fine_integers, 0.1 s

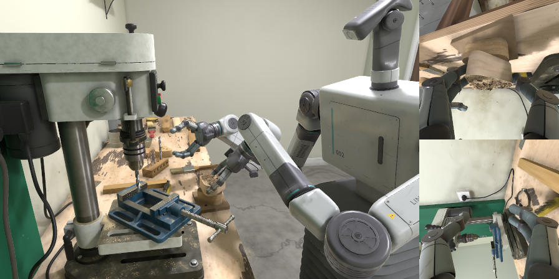R 608 -319 1028, 95 28 -10, -10 -3 -99, 70, tips 0 -44 146, 12 43 146, -12 43 147. L 516 -177 925, 58 -32 -75, 48 88 0, 73, tips 0 49 145, 12 -41 147, -12 -41 147. Camera 760 565 1338, -28 -90 -32, -95 30 -1
60770,-31858,102789,-14162,10577,-9556,6957,0,-4375,14559,1151,4272,14642,-1152,4312,14666,51617,-17728,92539,6058,23609,-2308,7288,0,4854,14522,1152,-4142,14709,-1151,-4145,14715

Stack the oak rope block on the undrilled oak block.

60760,-31840,102829,-14161,10577,-9553,6967,0,-4381,14601,1151,4302,14687,-1151,4275,14666,51570,-17669,93374,6059,23626,-2315,7569,0,4987,14529,1152,-4342,14609,-1151,-4345,14615
